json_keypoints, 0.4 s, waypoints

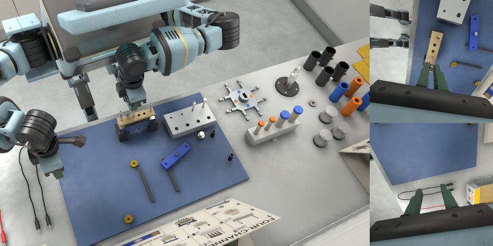R 485 -315 181, 0 0 -100, 100 -9 0, 42. L 388 -36 187, 0 0 -100, 100 -9 0, 12. Base. Camera 943 -278 1066, -41 34 -85, 50 86 11
{"right": {"points": [485.0, -314.8, 301.0, 454.5, -311.9, 180.8, 516.4, -317.7, 181.1]}, "left": {"points": [388.8, -35.6, 306.6, 404.2, -37.2, 186.5, 372.5, -34.5, 186.6]}, "base": [0.0, 0.0, 0.000]}

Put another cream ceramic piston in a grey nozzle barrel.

{"right": {"points": [484.8, -315.6, 301.1, 454.2, -311.7, 181.0, 516.1, -317.6, 181.2]}, "left": {"points": [387.7, -36.9, 259.3, 402.5, -38.5, 139.4, 374.0, -35.8, 139.3]}, "base": [0.1, -0.2, 0.000]}
